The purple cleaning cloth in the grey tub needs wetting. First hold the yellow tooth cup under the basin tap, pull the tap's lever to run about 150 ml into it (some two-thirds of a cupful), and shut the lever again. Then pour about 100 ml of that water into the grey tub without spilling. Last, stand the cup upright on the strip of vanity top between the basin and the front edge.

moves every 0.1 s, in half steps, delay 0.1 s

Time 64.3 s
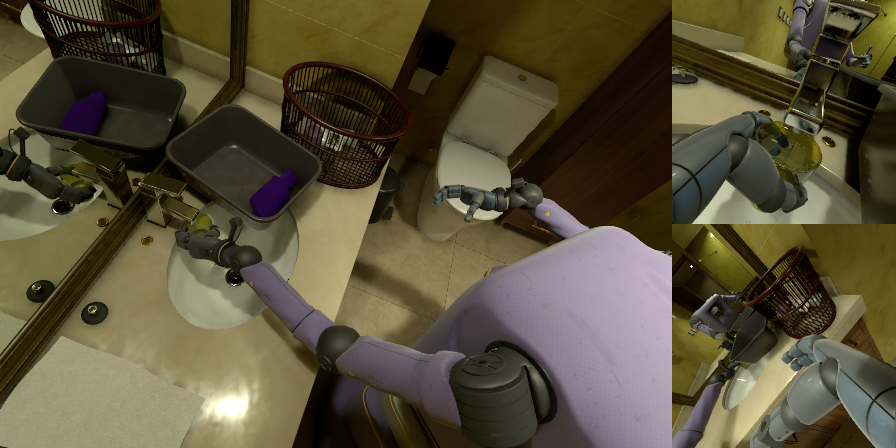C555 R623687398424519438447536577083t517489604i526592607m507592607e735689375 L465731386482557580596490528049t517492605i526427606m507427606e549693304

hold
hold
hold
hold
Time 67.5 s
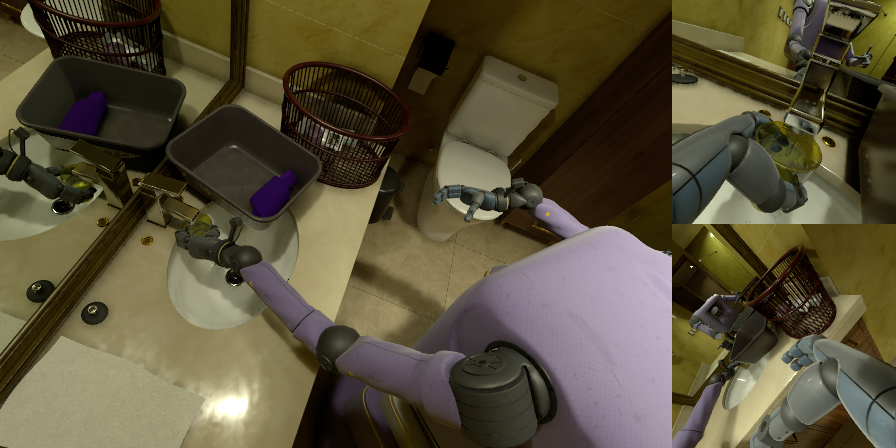C555 R623687398424519438447536577083t517489604i526592607m507592607e735689375 L465731386482557580596490528049t517492605i526427606m507427606e549693304

hold
hold
hold
hold
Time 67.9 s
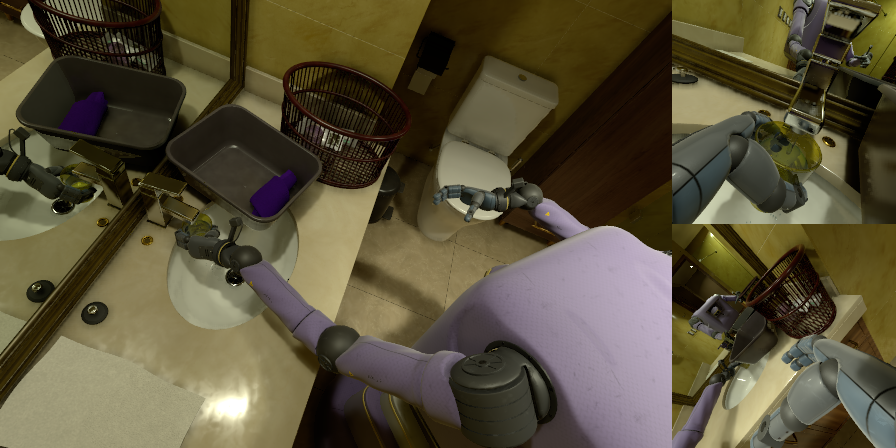C555 R623687398424519438447536577083t517489604i526592607m507592607e735689375 L465731386482557580596490528049t517492605i526427606m507427606e549693304

hold
hold
hold
hold
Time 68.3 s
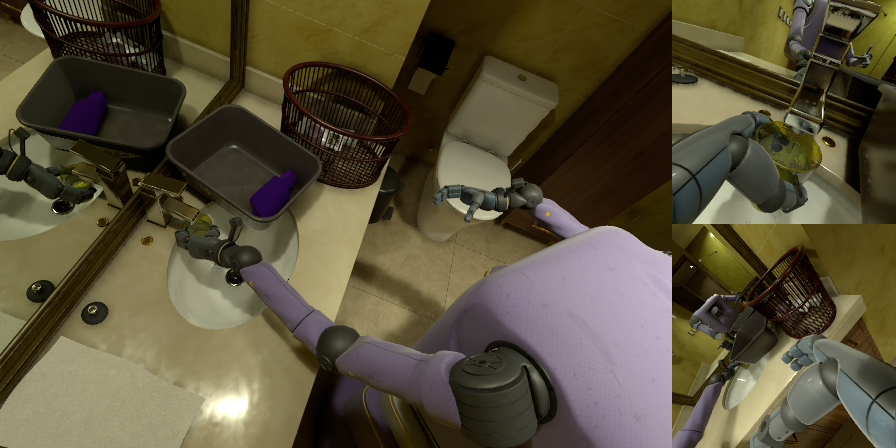C555 R623687398424519438447536577083t517489604i526592607m507592607e735689375 L465731386482557580596490528049t517492605i526427606m507427606e549693304

hold
hold
hold
hold
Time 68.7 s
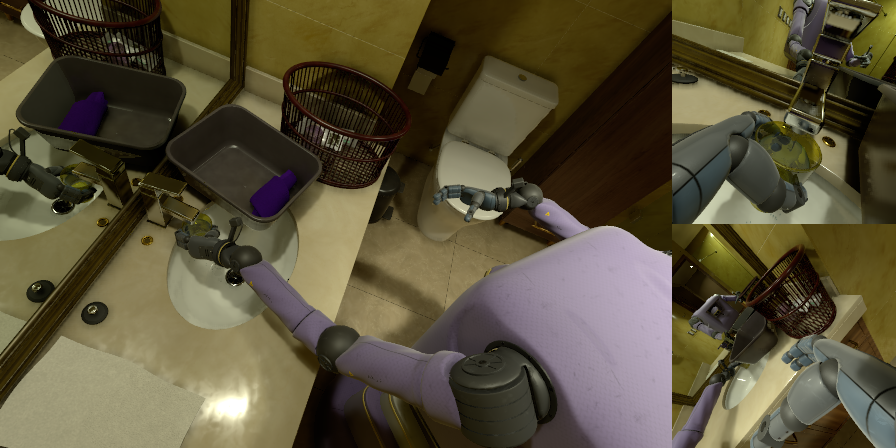C555 R623687398424519438447536577083t517489604i526592607m507592607e735689375 L465731386482557580596490528049t517492605i526427606m507427606e549693304

hold
L521496492502500501500
L542496483503500503500
L553496474504500507500e543540458
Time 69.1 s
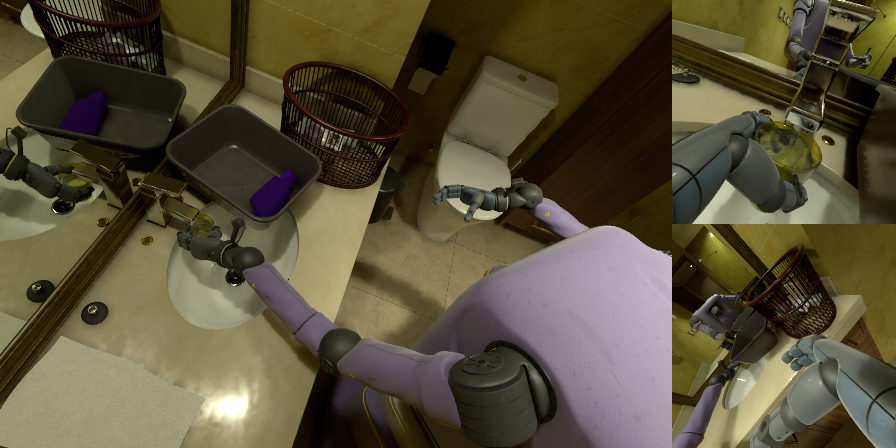C555 R623687398424519438447536577083t517489604i526592607m507592607e735689375 L470731384482556581596491528049t517492605i526427606m507427606e553697301

L551484473505500512500e535536450
L533456478506500514500e520524458
L513424485506500514500t503473496e507510475
L496400491504500509500t502471495i500522495m500513498e495500490
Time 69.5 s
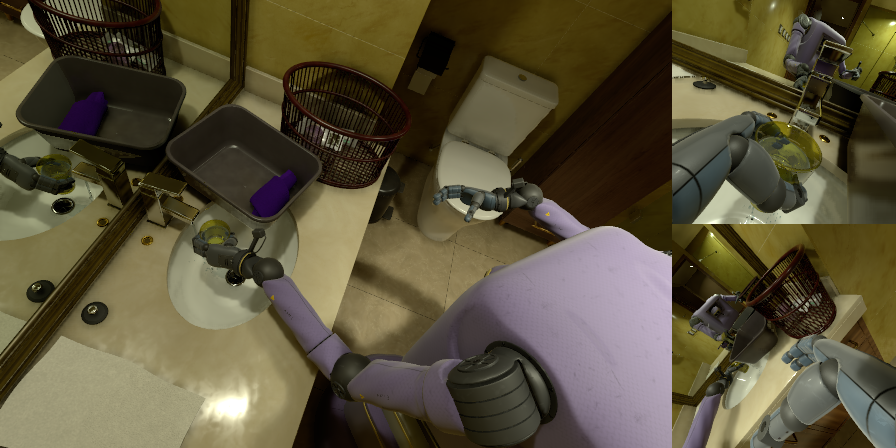C555 R623687398424519438447536577083t517489604i526592607m507592607e735689375 L477722380477551583596499528049t517492605i526427606m507427606e558703292

L491394495503500505500
L490386505
L493386510
L494386513
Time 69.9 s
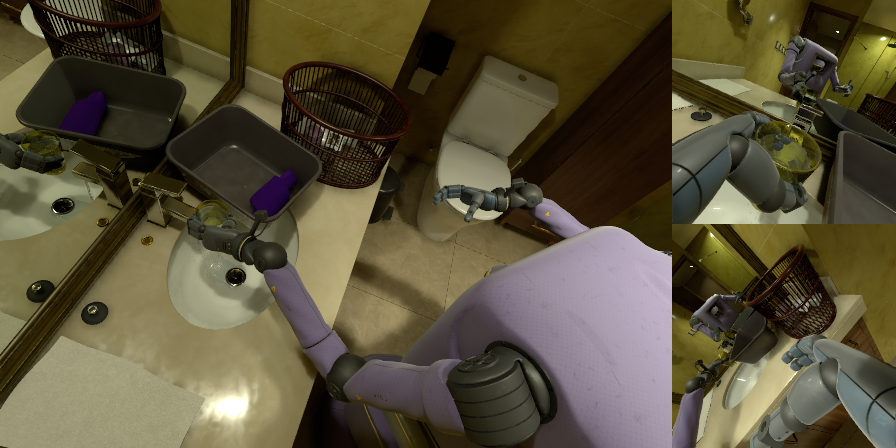C555 R623687398424519438447536577083t517489604i526592607m507592607e735689375 L475699381475550583596501528049t516492605i526427606m507427606e554700294

L490386514e460466530
L481394515500502500500
L468408516
L453436518
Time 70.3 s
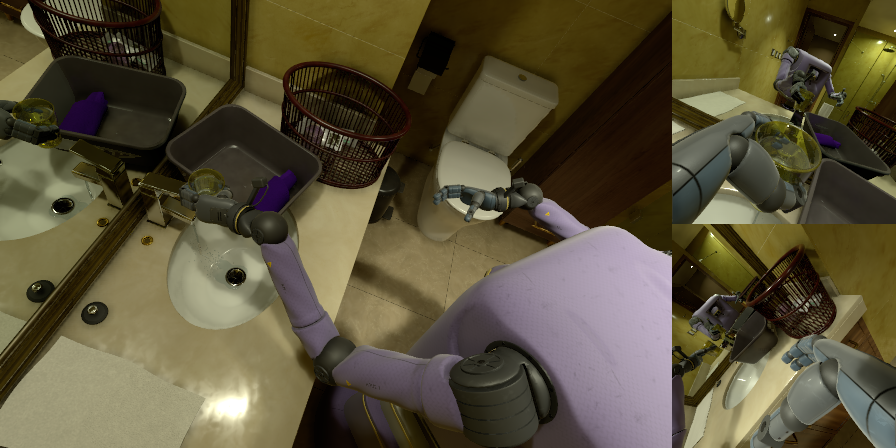C555 R623687398424519438447536577083t517489604i526592607m507592607e735689375 L470677384476550583596501527049t516492605i526427606m507427606e545692301

L443464519
L449488517
L464504510
L482516503
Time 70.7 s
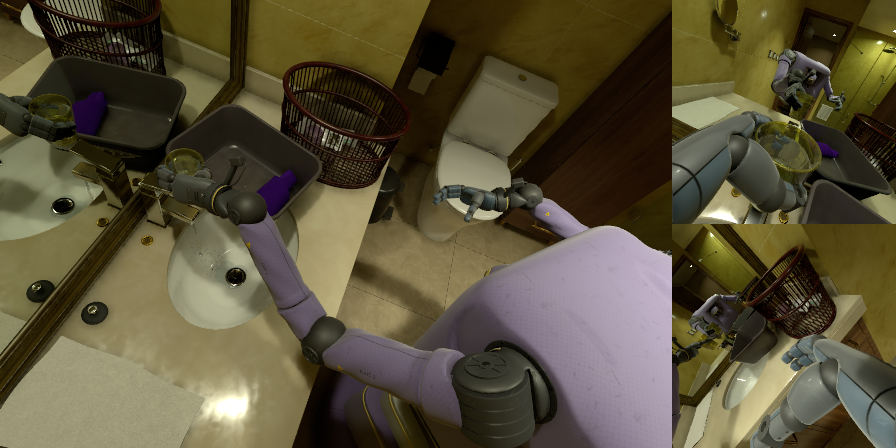C555 R623687398424520438447536577083t517489604i526592607m507592607e735689375 L459674388476550583596501527049t516492605i526427606m507427606e539684306

L496522501
L502514499
hold
hold
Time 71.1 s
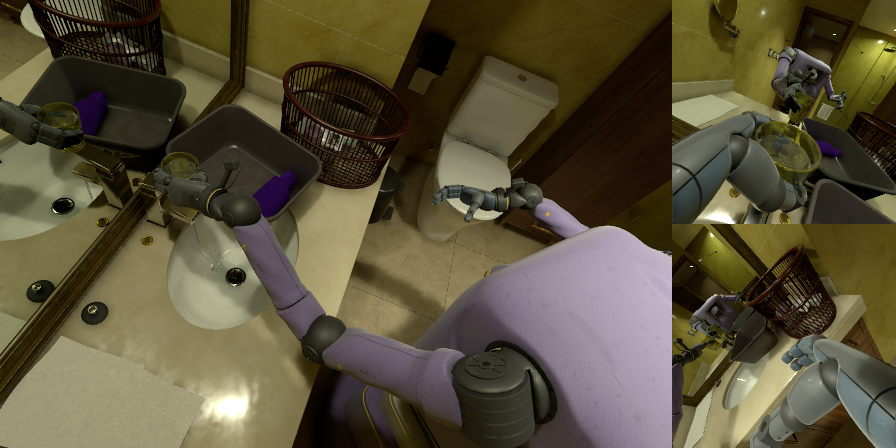C555 R623687398424519438447536577083t517489604i526592607m507592607e735689375 L458677388476550583596501527049t516492605i526427606m507427606e540685306

hold
hold
hold
hold
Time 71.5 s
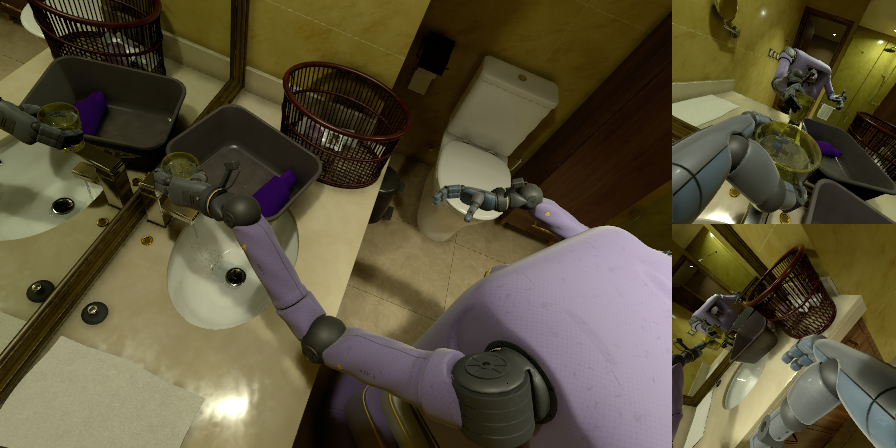C555 R623687398424520438447536577083t517489604i526592607m507592607e735689375 L458677388476550583596501527049t516492605i526427606m507427606e540685306

hold
L503498497
L503502497
L502506499
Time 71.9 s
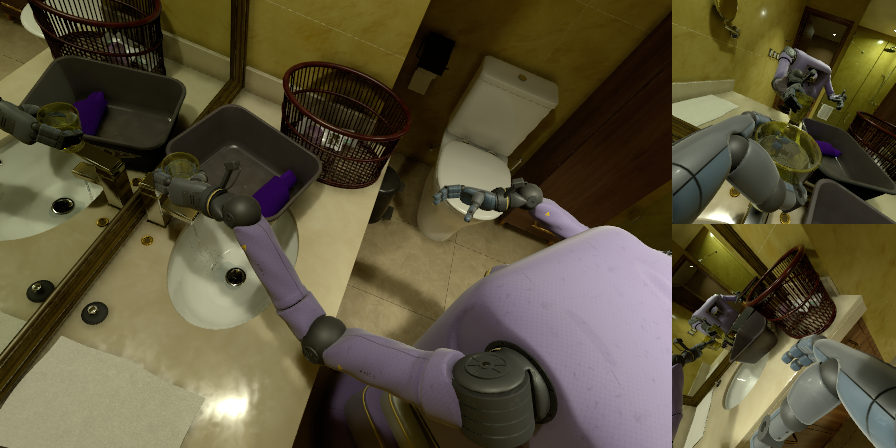C555 R623687398424519438447536577083t517489604i526592607m507592607e735689375 L459678388476550583596501527049t516492605i526427606m507427606e540685306

L501508498
L501510498
L501508498
L502508499
